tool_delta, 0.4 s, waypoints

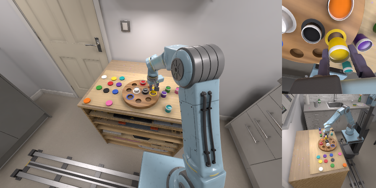R 73 491 511, 1 100 0, 91 -1 41, 38. Base. Camera 583, 0 73 69, 100 0 0

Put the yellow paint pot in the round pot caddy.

R501499505500500500462
